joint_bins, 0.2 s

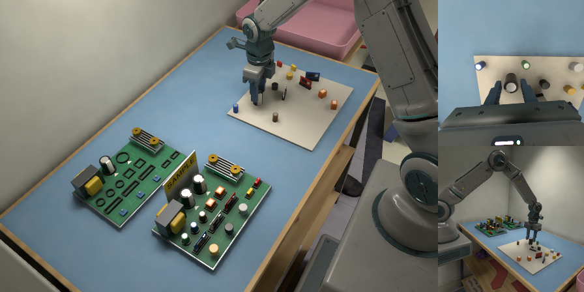R joints 29 42 5 97 -5 42 -25, 549 -231 49, 0 0 -100, 6 -100 0, 41. Torso joints 459. Base. Camera 164 503 774, 39 -52 -76, -84 -54 -6

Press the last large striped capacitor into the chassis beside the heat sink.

128 129 128 128 128 127 128 95 128 128 128 128
